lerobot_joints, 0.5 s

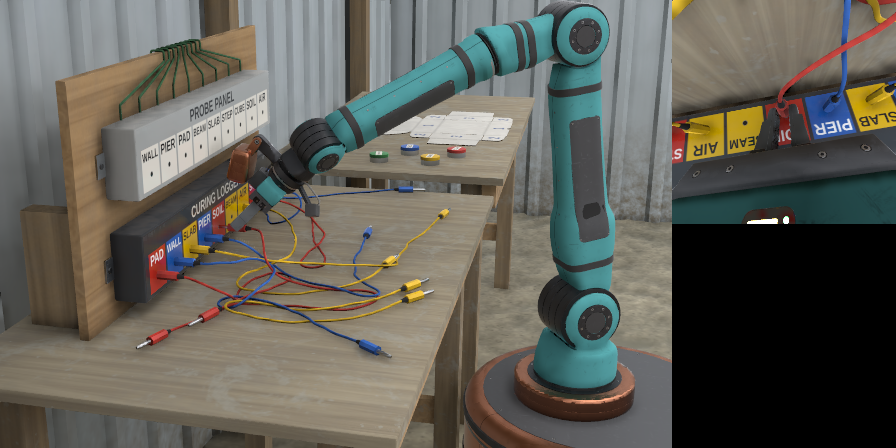R joints -15 1 114 -40 29 56, 773 117 83, 69 -14 -71, 20 98 0, 15. Camera 594 1914 637, -1 -95 -30, -100 1 -1
{"j1.pos": -14.9, "j2.pos": 1.2, "j3.pos": 113.7, "j4.pos": -40.2, "j5.pos": 29.1, "j6.pos": 55.6, "grip.pos": 14}

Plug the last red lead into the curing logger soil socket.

{"j1.pos": -14.2, "j2.pos": 2.4, "j3.pos": 112.4, "j4.pos": -39.5, "j5.pos": 28.8, "j6.pos": 54.5, "grip.pos": 7}
